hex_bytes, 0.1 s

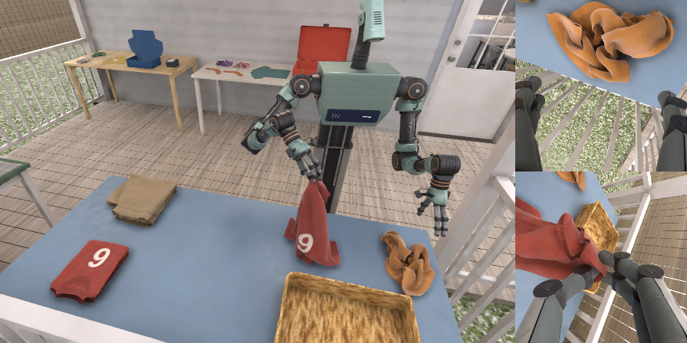R 204 581 753, 49 61 -63, 31 -79 -53, 0, tips 0 -7 146, 12 4 147, -12 2 147. L 667 778 738, -1 96 -28, 5 28 96, 126, tips 0 75 145, 12 -74 146, -12 -74 147. Base. Camera 1761, 1 59 81, 100 -1 0

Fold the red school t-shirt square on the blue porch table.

7E88867A37D37E58C9FFF800800800800800800800800800800800800800800800000800800800800800800800800800800800800
